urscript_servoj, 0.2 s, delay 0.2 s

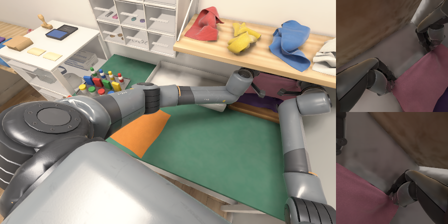R joints 33 13 -13 67 -26 -25 48, 807 -214 162, 66 -3 -75, 75 -4 66, 0, tips 16 49 120, 24 54 124, 6 56 125, -13 49 121. L joints 52 19 -60 62 -28 -39 92, 775 -34 159, 65 -11 -75, -75 11 -66, 0, tips 16 -49 120, 25 -58 124, 6 -57 124, -13 -54 121. Torso joints 588. Base. Camera 111 37 611, 48 29 -83, 52 -85 0
servoj([0.5735, 0.2316, -0.2279, 1.1695, -0.4560, -0.4418, 0.8398]) # right
rq_move(255) # right
set_thumb([0.016, 0.049, 0.120]) # right
set_index([0.024, 0.054, 0.124]) # right
set_middle([0.006, 0.056, 0.125]) # right
set_ring([-0.013, 0.049, 0.121]) # right
servoj([0.9085, 0.3237, -1.0529, 1.0875, -0.4952, -0.6815, 1.6041]) # left
rq_move(255) # left
set_thumb([0.016, -0.049, 0.120]) # left
set_index([0.025, -0.058, 0.124]) # left
set_middle([0.006, -0.057, 0.124]) # left
set_ring([-0.013, -0.054, 0.121]) # left
set_torso([0.588])
set_base([0.000, 0.000, 0.0000])

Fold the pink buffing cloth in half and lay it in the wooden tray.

servoj([0.5692, 0.2331, -0.2285, 1.1793, -0.4550, -0.4458, 0.8385]) # right
set_thumb([0.022, 0.073, 0.106]) # right
set_index([0.022, 0.035, 0.115]) # right
set_middle([0.006, 0.044, 0.119]) # right
servoj([0.9057, 0.3278, -1.0522, 1.0983, -0.4952, -0.6868, 1.6014]) # left
set_thumb([0.021, -0.073, 0.106]) # left
set_index([0.023, -0.041, 0.116]) # left
set_middle([0.006, -0.046, 0.119]) # left
set_base([-0.002, 0.000, 0.0000])
